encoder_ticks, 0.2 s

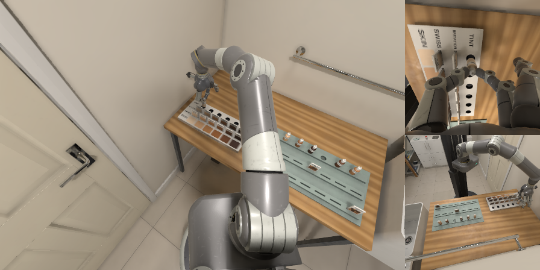R joints 7 66 30 60 -56 69 45, 784 73 108, 6 -6 -100, 77 -63 8, 10, tips 0 -18 175, 30 96 176, 0 16 177, -30 95 176. Torso joints 798. Base. Camera 11 151 894, 54 -5 -84, -9 -100 0
2133,2802,2389,2734,1414,2838,2562,10,0,-18,175,30,96,176,0,16,177,-30,95,176,798,0,0,2048

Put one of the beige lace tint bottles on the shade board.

2135,2805,2388,2739,1414,2821,2570,0,0,-5,170,30,96,176,0,-5,168,-30,95,177,798,0,0,2048
